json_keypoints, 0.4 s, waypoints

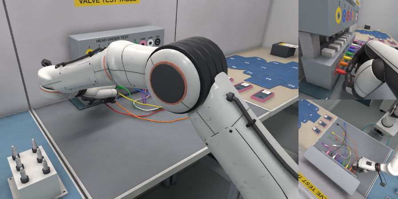R 848 72 898, 55 -16 -82, 12 -96 27, 0, tips 24 55 155, 26 76 157, 9 62 101, -14 58 89, -30 56 81. Base. Camera 37 313 1312, 77 -45 -45, -49 -87 1
{"arm": {"points": [781.9, 91.1, 996.4, 847.2, 81.2, 895.7, 849.5, 62.1, 901.1], "thumb": [23.5, 55.5, 154.6], "index": [26.5, 75.8, 157.0], "middle": [9.3, 61.6, 100.8], "ring": [-14.3, 57.8, 89.4], "little": [-30.4, 56.0, 81.0]}, "base": [0.0, 0.0, 0.000]}

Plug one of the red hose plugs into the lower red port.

{"arm": {"points": [790.5, 93.8, 999.3, 855.9, 84.2, 898.6, 858.4, 65.1, 904.1], "thumb": [25.0, 64.6, 150.7], "index": [28.1, 65.9, 152.2], "middle": [9.3, 61.6, 97.4], "ring": [-14.4, 58.0, 88.3], "little": [-29.4, 57.0, 79.0]}, "base": [0.6, 0.1, 0.000]}
